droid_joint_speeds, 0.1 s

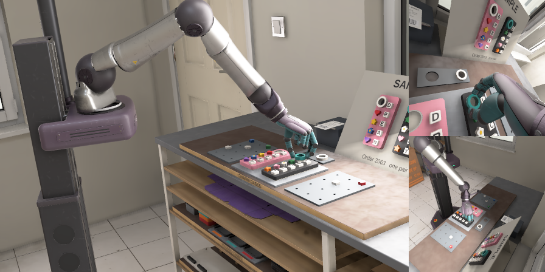R joints 31 67 41 93 64 -39 -75, 642 -43 65, 0 0 -100, 93 -38 0, 29, tips 15 24 125, 23 68 126, 6 68 125, -10 43 56, -22 42 51. Torso joints 832. Base. Camera 145 -1604 639, 12 95 -29, 98 -16 -10

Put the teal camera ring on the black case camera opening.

[-0.01, 0.04, -0.02, -0.05, -0.01, 0.02, -0.01, 0.85, 0.000, 0.000, 0.000, 0.000, 0.000, 0.000, 0.000, 0.000, 0.000, 0.000, 0.000, 0.000, 0.000, 0.000, 0.000, 0.000, 0.000, 0.000, 0.00]
